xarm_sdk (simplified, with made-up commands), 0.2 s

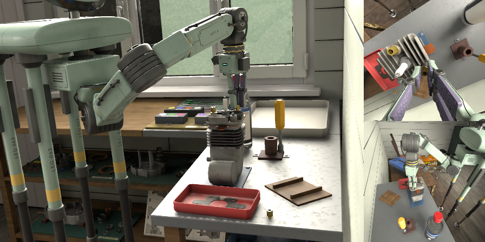R 556 258 233, 0 0 -100, 11 99 0, 12. Base. Camera 1313 -813 536, -65 71 -26, 75 66 -8
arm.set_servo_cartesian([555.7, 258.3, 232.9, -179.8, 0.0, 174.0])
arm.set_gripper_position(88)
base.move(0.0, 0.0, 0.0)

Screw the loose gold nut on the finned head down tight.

arm.set_servo_cartesian([556.2, 257.4, 233.9, -179.8, 0.0, 185.5])
arm.set_gripper_position(160)
base.move(-0.1, 0.0, 0.0)
